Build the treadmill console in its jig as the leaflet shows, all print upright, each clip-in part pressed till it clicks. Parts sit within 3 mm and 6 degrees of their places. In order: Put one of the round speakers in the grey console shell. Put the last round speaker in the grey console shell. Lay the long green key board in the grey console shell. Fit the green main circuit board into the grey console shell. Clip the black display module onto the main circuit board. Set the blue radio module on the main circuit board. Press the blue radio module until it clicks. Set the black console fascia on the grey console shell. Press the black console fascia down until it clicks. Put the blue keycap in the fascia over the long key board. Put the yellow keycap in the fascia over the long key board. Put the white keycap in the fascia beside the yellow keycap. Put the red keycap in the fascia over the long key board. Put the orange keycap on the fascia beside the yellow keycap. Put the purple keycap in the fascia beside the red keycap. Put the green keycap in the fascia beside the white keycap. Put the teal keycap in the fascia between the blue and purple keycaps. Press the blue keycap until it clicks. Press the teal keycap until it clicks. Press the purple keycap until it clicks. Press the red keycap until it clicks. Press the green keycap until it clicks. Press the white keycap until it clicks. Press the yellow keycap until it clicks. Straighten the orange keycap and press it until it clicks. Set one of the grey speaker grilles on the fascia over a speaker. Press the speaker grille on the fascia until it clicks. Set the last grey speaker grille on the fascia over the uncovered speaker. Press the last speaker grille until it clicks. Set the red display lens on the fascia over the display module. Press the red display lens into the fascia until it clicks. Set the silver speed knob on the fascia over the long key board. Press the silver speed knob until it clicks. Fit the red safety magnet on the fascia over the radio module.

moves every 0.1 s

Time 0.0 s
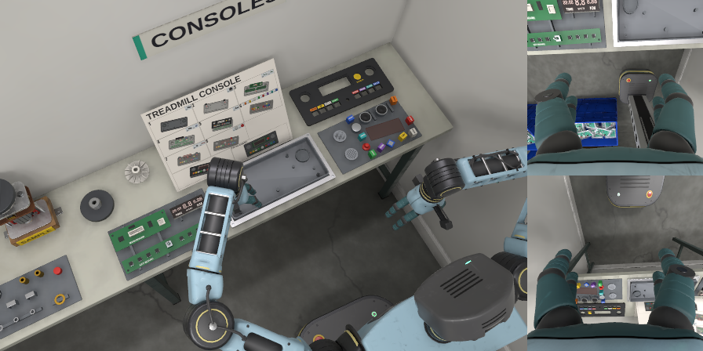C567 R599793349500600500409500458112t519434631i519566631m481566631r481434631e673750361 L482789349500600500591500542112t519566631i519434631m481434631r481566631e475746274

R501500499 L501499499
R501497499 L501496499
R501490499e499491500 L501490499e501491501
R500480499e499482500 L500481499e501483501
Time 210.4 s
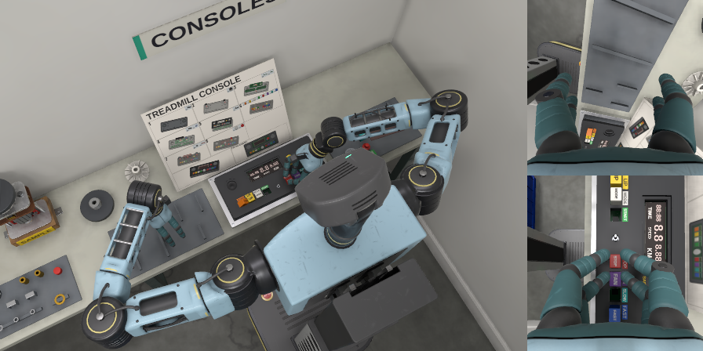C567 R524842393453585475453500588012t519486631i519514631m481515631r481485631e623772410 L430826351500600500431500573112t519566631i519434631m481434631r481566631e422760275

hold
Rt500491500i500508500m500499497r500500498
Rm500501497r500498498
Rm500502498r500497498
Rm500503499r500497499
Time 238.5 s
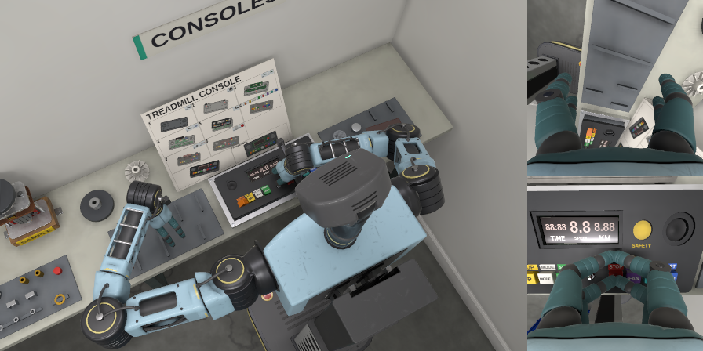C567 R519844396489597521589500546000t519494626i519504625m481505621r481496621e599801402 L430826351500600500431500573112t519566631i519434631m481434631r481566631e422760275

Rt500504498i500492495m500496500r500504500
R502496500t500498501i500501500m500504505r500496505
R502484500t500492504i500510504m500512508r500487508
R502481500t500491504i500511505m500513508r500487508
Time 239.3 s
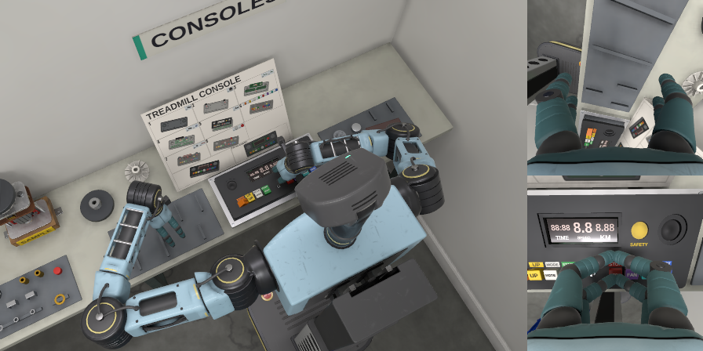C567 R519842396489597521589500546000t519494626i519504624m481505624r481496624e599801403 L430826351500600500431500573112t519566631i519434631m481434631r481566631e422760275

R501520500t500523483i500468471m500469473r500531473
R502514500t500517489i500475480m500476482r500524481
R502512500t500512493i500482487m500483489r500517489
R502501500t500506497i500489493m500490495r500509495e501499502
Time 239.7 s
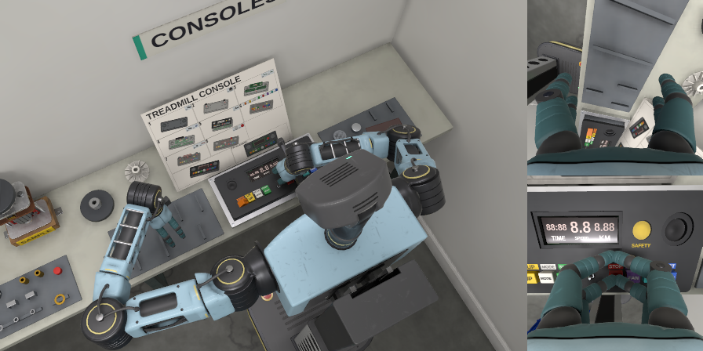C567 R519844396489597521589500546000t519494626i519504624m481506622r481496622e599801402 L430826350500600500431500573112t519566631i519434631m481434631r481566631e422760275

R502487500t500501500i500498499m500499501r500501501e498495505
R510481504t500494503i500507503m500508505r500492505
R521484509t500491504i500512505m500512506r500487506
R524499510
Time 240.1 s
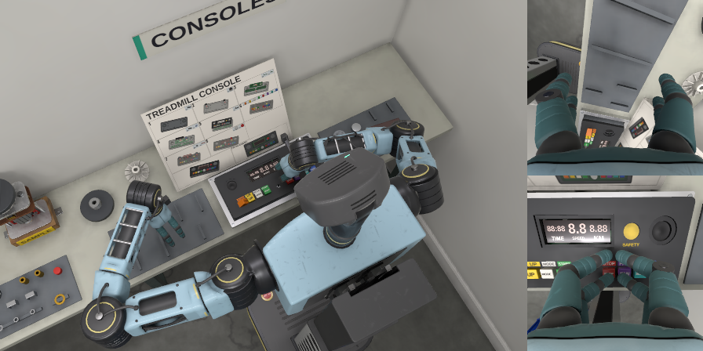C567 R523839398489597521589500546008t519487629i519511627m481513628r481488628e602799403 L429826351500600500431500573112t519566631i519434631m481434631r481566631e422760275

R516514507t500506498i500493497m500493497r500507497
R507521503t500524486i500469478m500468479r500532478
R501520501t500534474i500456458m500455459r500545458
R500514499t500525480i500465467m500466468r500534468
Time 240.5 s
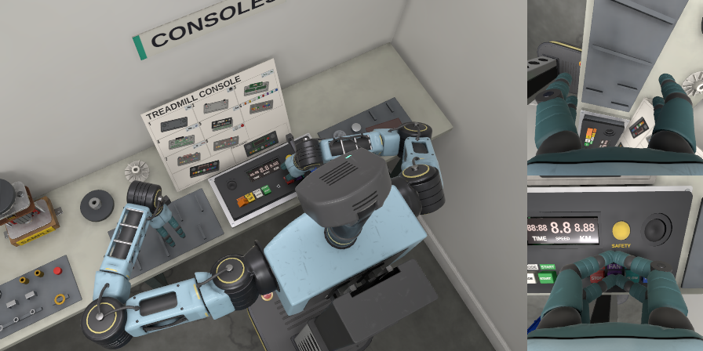C567 R526844400489597522589500546000t519494626i519504623m481505623r481496623e607799402 L430826351500600500431500573112t519566631i519434631m481434631r481566631e422760275

Rt500519486i500473477m500473479r500527478
R501501499t500514491i500479485m500480487r500520486
R502487499t500509495i500487491m500487493r500512493e499496505
R510482503t500503499i500495497m500495499r500504499
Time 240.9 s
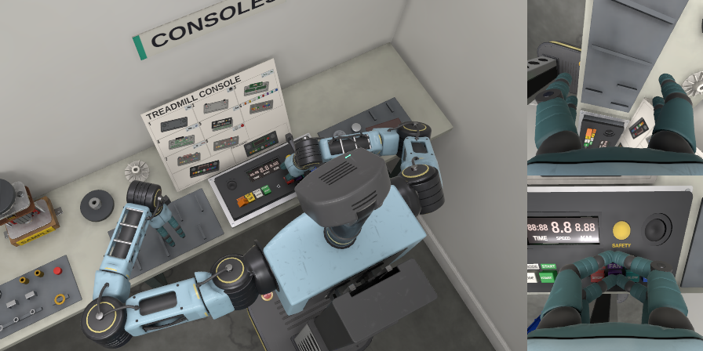C567 R526842400489597521589500546000t519493626i519503623m481506623r481496623e606799402 L429826351500600500431500573112t519566631i519434631m481434631r481566631e422760276

R521483509t500497502i500503502m500503503r500496503
R523499510t500491504i500512506m500512506r500487506
R516514507t500491504i500512505m500512505r500487505
R506521503t500504498i500495498m500495498r500504498
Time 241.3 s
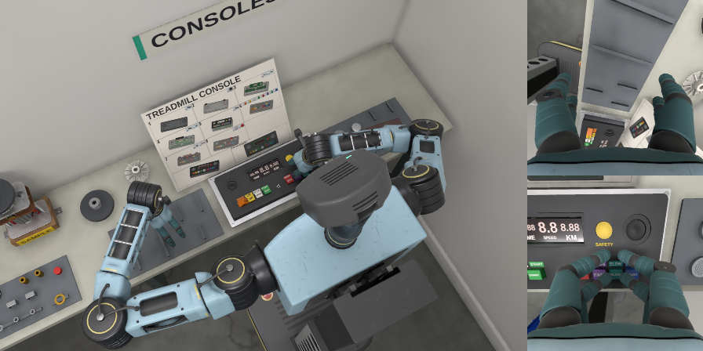C567 R532842403489597521589500546012t519485630i519513628m481516628r481486628e613796403 L430826351500600500431500573112t519566631i519434631m481434631r481566631e422760275

R502520501t500522486i500470479m500469479r500530479
R501514500t500534474i500457459m500457460r500543460
Rt500525480i500466467m500459464r500540464
R501502500t500519487i500473477m500463473r500536473
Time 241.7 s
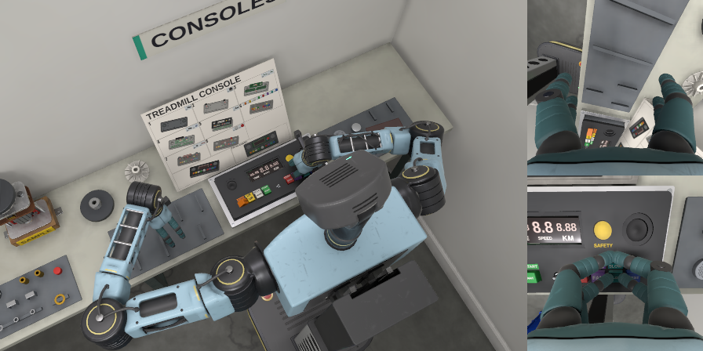C567 R532844403489597521589500546000t519494625i519503623m481512626r481490626e613797402 L430826350500600500431500573112t519566631i519434631m481434631r481566631e422760276

R502487500t500514492i500480485m500468481r500531481
R510483504t500508496i500487492m500474488r500525488e509490504
R521484510t500503499i500495497m500482493r500518493
R524498510t500497502i500504502m500493498r500512496
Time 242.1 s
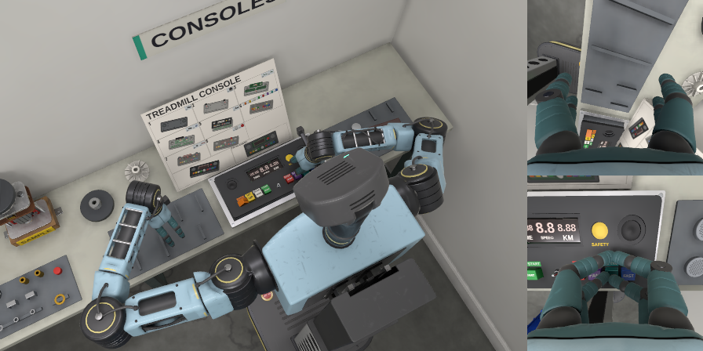C567 R534840404488597521589501546000t519493626i519504623m481495621r481481632e616795403 L429826351500600500431500573112t519566631i519434631m481434631r481566631e422760275

R520512509t500491504i500513505m500514507r500506498
R513520506t500491504i500512505
R508521504t500504498i500495498m500499500r500531488
R505518503t500523487i500470480m500473481r500553470
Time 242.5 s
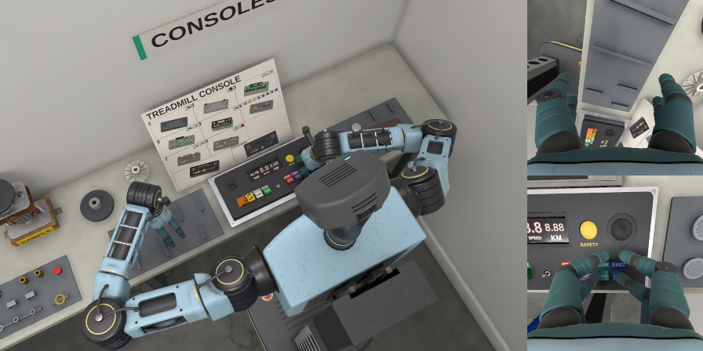C567 R537843405486597521589503546005t519489628i519510626m481506627r481471632e621793401 L430826350500600500431500573112t519566631i519434631m481434631r481566631e422760276

Rt500534475i500457460m500459462r500564449
Rt500525480i500466467m500468469r500561452
Rt500520486i500473477m500492495r500552464
R513514506t500514491i500480486m500505507r500545474
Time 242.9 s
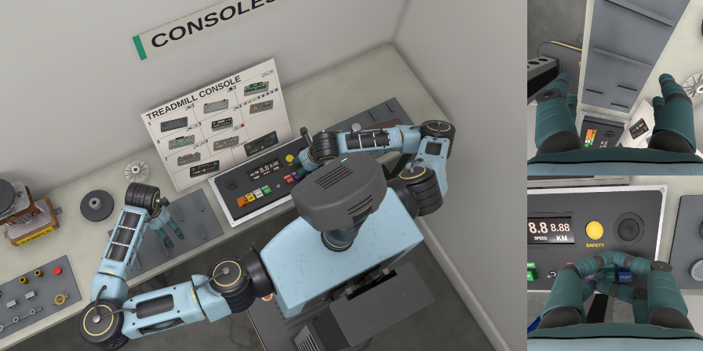C567 R535843404485597519589504546000t519494625i519503622m481482610r481479630e621793401 L429826350500600500431500573112t519566631i519434631m481434631r481566631e421760276

Rt500509495i500488492m500511511r500539482
Rt500503499i500496498m500516513r500532489
Rt500497502i500504502m500519512r500523494
Rt500491505i500513506m500521511r500514499
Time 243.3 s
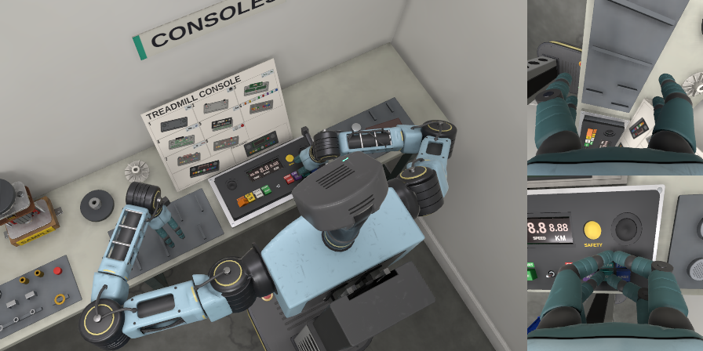C567 R536843405485597519589505546000t519491627i519505624m481498624r481475631e621793401 L429826350500600500431500573112t519566631i519434631m481434631r481566631e421760276

Rm500516507r500514498
Rt500498501i500504502m500506502r500521496
Rt500518490i500477486m500485490r500545480
R507509503t500531478i500459466m500470473r500559460
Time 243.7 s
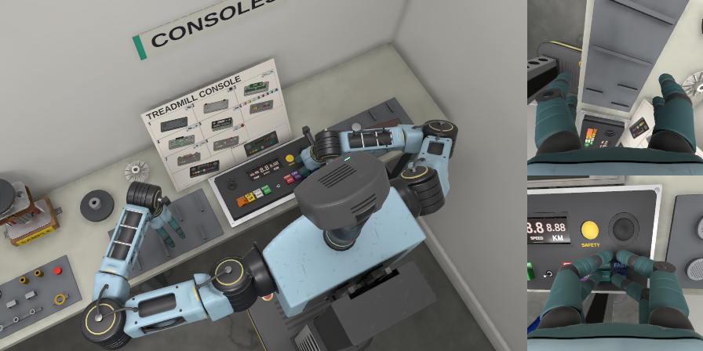C567 R536843405485597519589505546000t519494626i519505624m481497623r481473631e622793401 L429826350500600500431500573112t519566631i519434631m481434631r481566631e422760276

R507499503t500531477i500459462m500466467r500562452
R505490502t500523484i500469473m500481483r500558458
R500483500t500518489i500475481m500503506r500551467
R486481492t500512493i500482488m500510512r500545475e470505510
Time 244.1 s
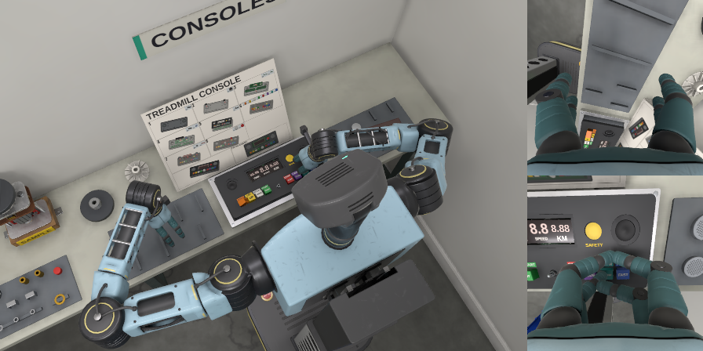C567 R536840405488597521589501545000t519494626i519503623m481485613r481483631e619794401 L430826351500600500431500573112t519566631i519434631m481434631r481566631e421760276

R469485482t500507497i500490494m500513512r500534482e453511509
R453492474501500499500t500501500i500498499m500513511r500521490e439517506
R446496471t500495503i500507503m500514509r500509496e436517501
R446500471t500491504i500512505m500515506r500498500e438514497
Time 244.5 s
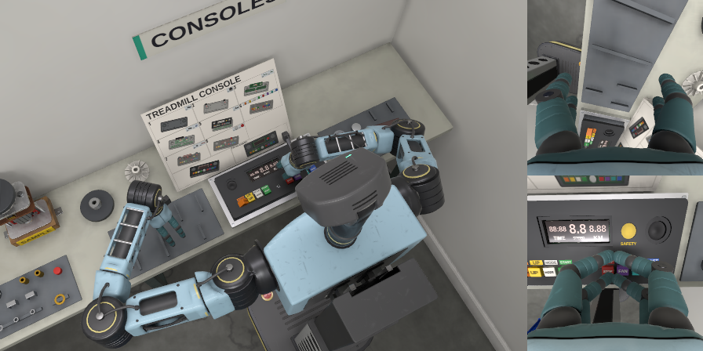C567 R520837397490597521589500545000t519491628i519506624m481504626r481492629e601799404 L429826351500600500431500573112t519566631i519434631m481434631r481566631e422760276

R449503472i500511505m500511504
R455505474t500504498i500495499m500495497r500508496
R462505478t500522487i500471481m500472481r500529480
R473510485t500534475i500457461m500458462r500542461
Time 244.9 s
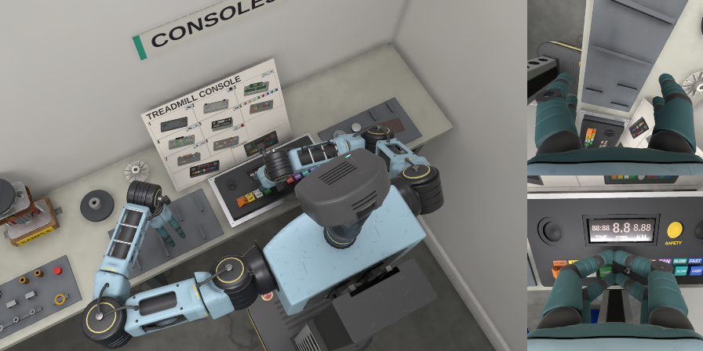C567 R504839388490597522589499545000t519494626i519504624m481506626r481495627e582802401 L430826351500600500431500573112t519566631i519434631m481434631r481566631e422760275

R486518492t500527479i500464465m500463464r500537463
R496521497t500520486i500472476m500469473r500531472
R501519499t500515491i500479484m500476481r500525480
R503515500t500509495i500486491m500483488r500517488
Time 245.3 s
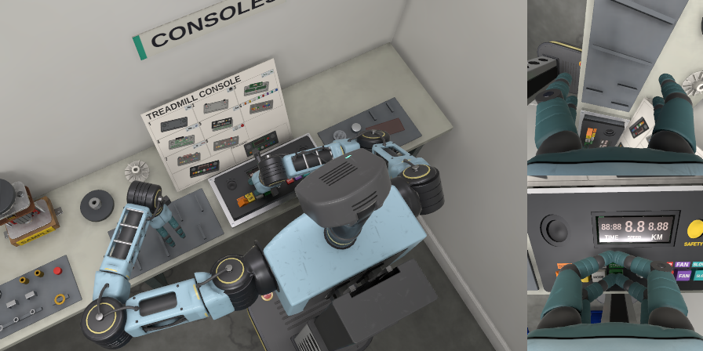C567 R501843387489597522589500545000t519494626i519503623m481505625r481496625e579804399 L430826351500600500431500573112t519566631i519434631m481434631r481566631e422760275

Rt500503498i500494496m500491494r500509494
R502504500t500498501i500502501m500500501r500499500
R502489500t500492504i500512505m500510505r500490505
R495483496t500491504i500512505m500512506r500488506
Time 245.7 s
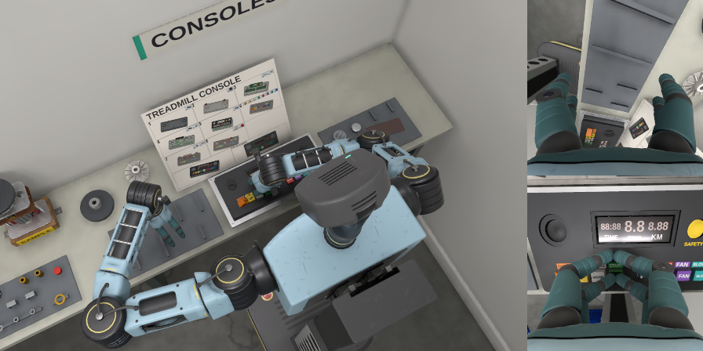C567 R502843387490597521589500546000t519491627i519506624m481507625r481493625e579804398 L429826351500600500431500573112t519566631i519434631m481434631r481566631e422760276

R483484490t500495503i500509504
R480497487t500514493i500481490m500483490r500517490
R486512491t500530481i500461471m500462471r500538471
R495519497t500533475i500457460m500456460r500543460
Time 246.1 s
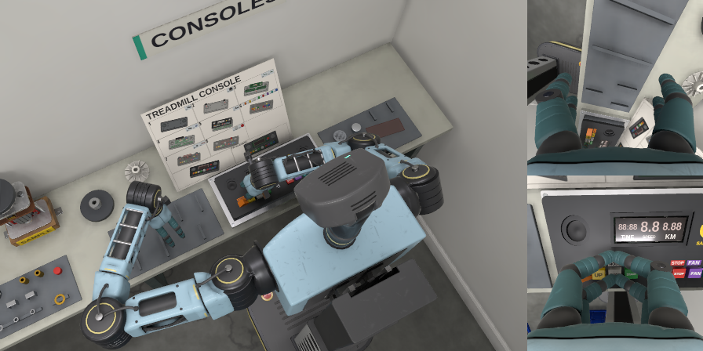C567 R496841384489597522589500545000t519494626i519504624m481506624r481495624e572804396 L429826351500600500431500573112t519566631i519434631m481434631r481566631e422760275

R500520500t500523483i500468471m500468472r500532472
R502514500t500518488i500475480m500475480r500525480
Rt500513493i500482488m500482488r500518488
R502502500t500507496i500490493m500490494r500510494
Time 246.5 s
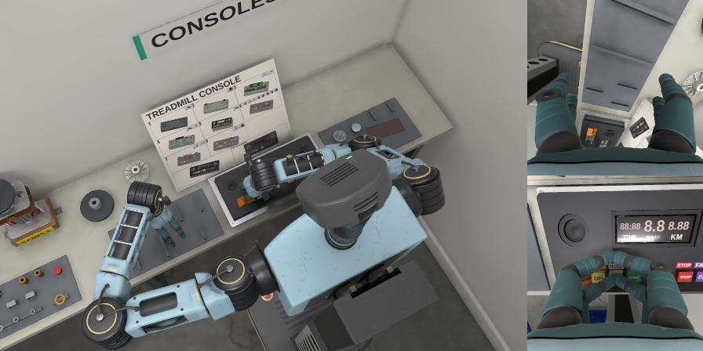C567 R495844384489597521589500545000t519494626i519503623m481505623r481496623e573805395 L430826350500600500431500573112t519566631i519434631m481434631r481566631e422760276

R502488500t500501500i500498499m500498500r500502500
R494482496t500495503i500507504m500507505r500493505
R483483490t500491504i500512505m500513506r500487506
R480497487i500511505
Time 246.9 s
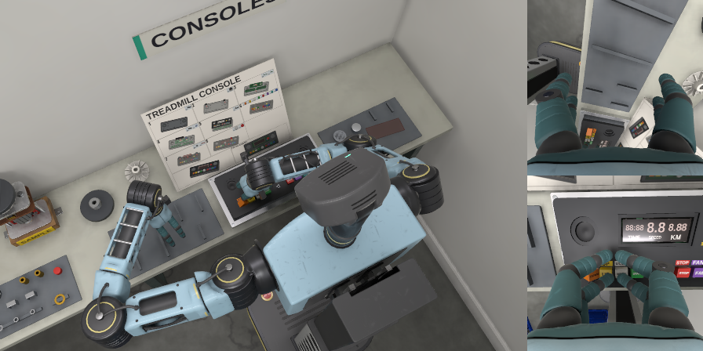C567 R492840382489597521589500546007t519487629i519510627m481513627r481488628e570804395 L430826351500600500431500573112t519566631i519434631m481434631r481566631e422760275

R486512491t500504498i500496498m500495498r500505498
R495519497t500522488i500471481m500470481r500530481
R501520500t500534475i500457460m500455460r500544460
R503514501t500527479i500464465m500463466r500538464
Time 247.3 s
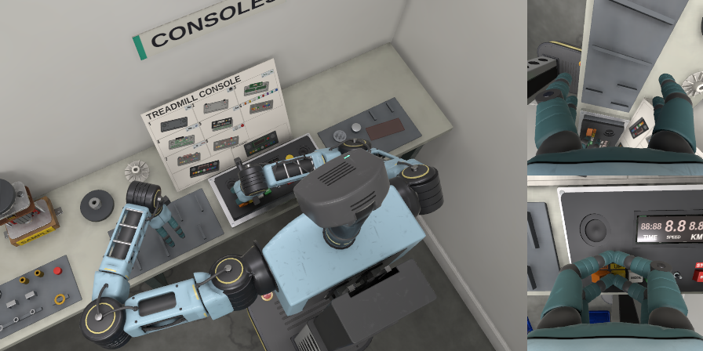C567 R488844380489597521589501545000t519494626i519503623m481502622r481493624e566805392 L429826350500600500431500573112t519566631i519434631m481434631r481566631e422760275

Rt500520486i500473477m500475480r500531475
R505501501t500515491i500480485m500482488r500525483e500498503
R504487501t500509495i500487491m500489494r500517490e496494505
R496481497t500504498i500495497m500497499r500510496
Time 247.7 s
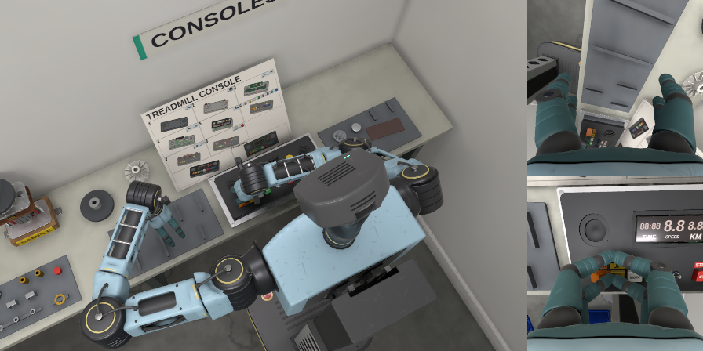C567 R489842381489597521589500545000t519493626i519503623m481502622r481492626e567804393 L429826351500600500431500573112t519566631i519434631m481434631r481566631e422760276

R484483491t500498502i500503502m500506504r500502500
R481497488t500492504i500512505m500514506r500492504
R486512491t500491504i500512505m500514505r500490504
R495519496t500502499i500498499m500498499r500504498
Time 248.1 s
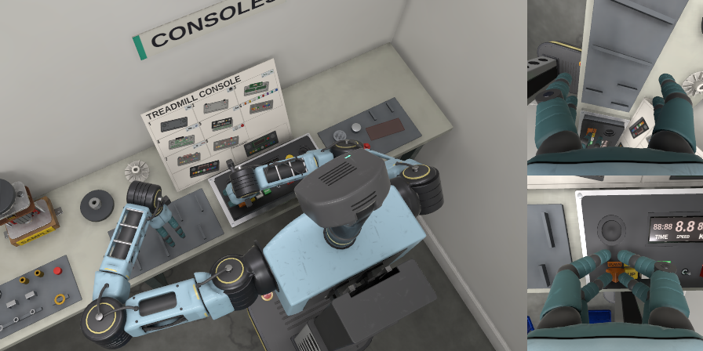C567 R483842377489597522589500545011t519486630i519513627m481514628r481486629e560803390 L429826351500600500431500573112t519566631i519434631m481434631r481566631e422760275

R500519499t500521488i500473482m500473482r500528481
R502513500t500530480i500461469m500461470r500539468
R502513500t500519488i500473481m500464477r500536475
Rt500512494i500483490m500470485r500530483
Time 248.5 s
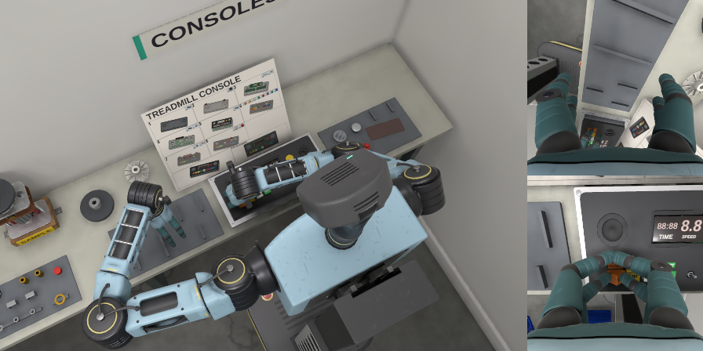C567 R483843377489597521589500546000t519494626i519503623m481514627r481487628e560803389 L430826351500600500431500573112t519566631i519434631m481434631r481566631e422760276

Rt500506497i500491496m500477491r500523489
Rt500500501i500500501m500485497r500515496
Rt500494503i500508504m500494501r500506500
Rt500492503i500512505m500498502r500503501
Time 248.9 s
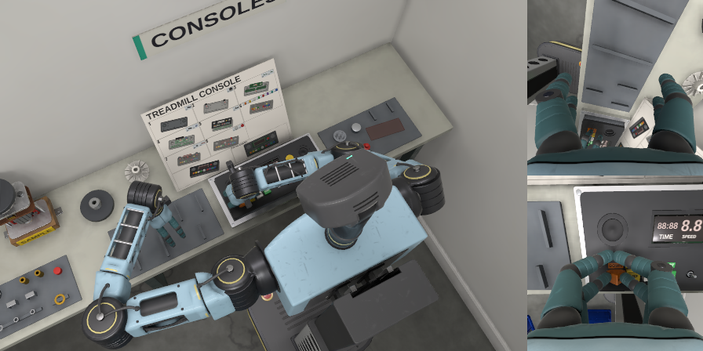C567 R483843377489597521589500546000t519490628i519507625m481514627r481487629e560803389 L430826351500600500431500573112t519566631i519434631m481434631r481566631e422760276

Rt500495502i500508503m500495501r500505500
Rt500500501i500502502m500494501r500506500
Rt500503500i500497500
Rt500504500i500496500
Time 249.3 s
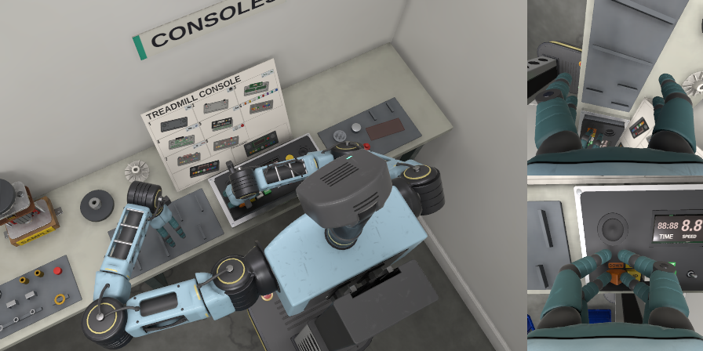C567 R483843377489597520589500546006t519489630i519511628m481515628r481487629e560803389 L430826350500600500431500573112t519566631i519434631m481434631r481566631e422760276

Rt500503499i500496500
Rt500503499i500497500m500493500
Rr500506499
Ri500498500
Rt500501500
Rt500501500
Ri500499500
Rt500501500i500498500r500507499
Rt500502500
hold
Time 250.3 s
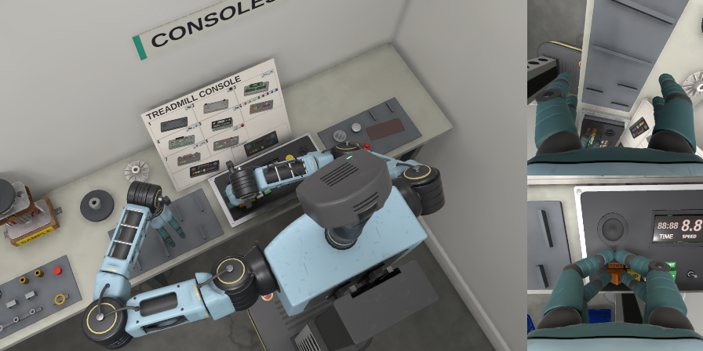C567 R483843377489597520589500546000t519493629i519507628m481515628r481487629e560803389 L430826350500600500431500573112t519566631i519434631m481434631r481566631e422760276

hold
hold
Rt500499500i500501500m500496501r500503500
Ri500501500
Rt500501499i500498499m500493500r500507499
hold
hold
hold
Rt500501500
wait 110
R502499501
R502485501
R501471500502499501500
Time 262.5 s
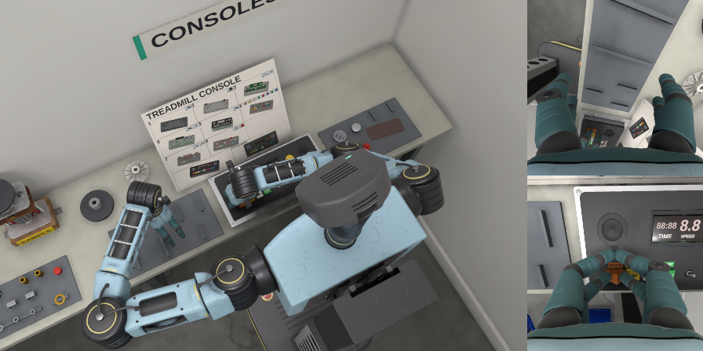C567 R483842378490597521589500546000t519493629i519507628m481513629r481489630e560803390 L429826351500600500431500573112t519566631i519434631m481434631r481566631e422760275

R502461499502497502500e493487508
R503467498504491503500t500503499i500496499m500496499r500504499
R504477498506484504500t500504499i500495499m500496499r500504499
R504487498509476505500t500502500i500498500m500499501r500501500
